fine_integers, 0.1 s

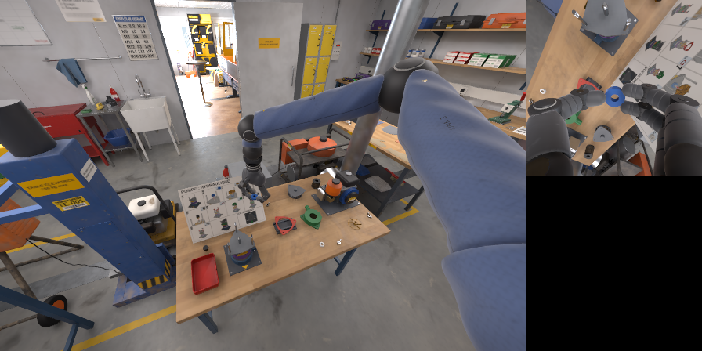R 721 49 272, 1 0 -100, 58 82 1, 23, tips 0 -24 158, 15 21 160, -15 21 160. Base. Camera 144 -2 883, 77 1 -64, 2 -100 0
72149,4906,27200,9452,29875,119,2263,0,-2447,15824,1517,2064,15964,-1517,2068,15956,0,0,0

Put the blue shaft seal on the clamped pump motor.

66475,7601,26354,9210,30088,165,769,0,-2158,15724,1517,1804,15872,-1517,1843,15865,-17,14,-1
